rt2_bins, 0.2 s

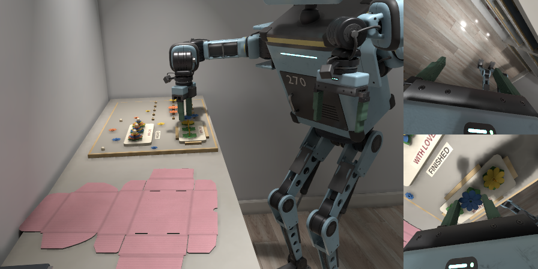R 498 -252 88, -1 0 -100, -85 -52 0, 51. L 450 394 214, 0 0 -100, 0 -100 0, 110. Base. Camera 1199 937 491, -51 -79 -33, -83 55 -2

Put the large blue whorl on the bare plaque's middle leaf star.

0 124 133 124 128 128 128 147 128 128 128 128 128 128 0 128 128 128
